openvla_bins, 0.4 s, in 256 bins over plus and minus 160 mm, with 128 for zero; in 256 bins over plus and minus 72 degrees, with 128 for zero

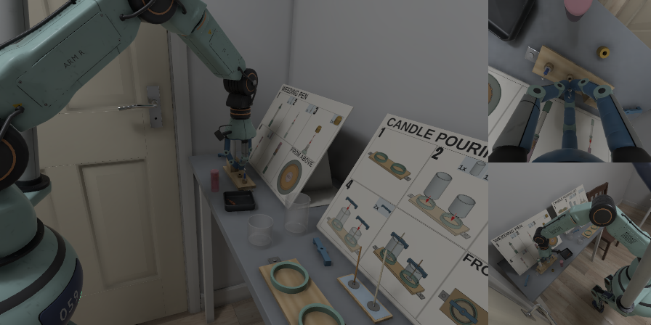R -13 6 934, -1 92 38, -35 -36 86, 1, tips 0 -8 146, 8 4 146, -7 4 146. Base. Camera 1230, 1 -93 -38

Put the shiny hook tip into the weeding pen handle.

128 119 124 128 128 128 0 128 128 128 128 128 128 128 128 128 128 128 128
